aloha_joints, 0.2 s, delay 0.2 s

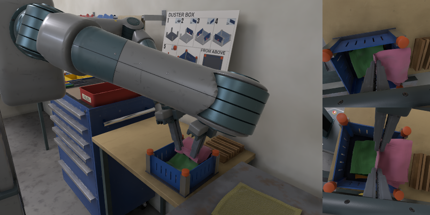R joints 65 60 -89 110 82 -62 -52, 518 -283 945, 1 30 -95, 98 17 6, 4. L joints 90 -8 -123 92 -105 43 28, 505 -208 944, 11 -28 -95, 98 16 6, 3. Torso joints 877. Base. Camera -32 -847 1428, 54 77 -36, 82 -57 1
[1.570, -0.142, -2.139, 1.601, -1.828, 0.754, 0.487, 0.03, 1.129, 1.050, -1.545, 1.924, 1.429, -1.074, -0.904, 0.03, 0.877, 0.000, 0.000, 0.000]

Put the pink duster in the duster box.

[1.508, -0.157, -2.129, 1.659, -2.013, 0.829, 0.641, 0.00, 1.069, 1.102, -1.561, 1.997, 1.334, -0.994, -0.876, 0.00, 0.877, 0.000, 0.000, 0.000]
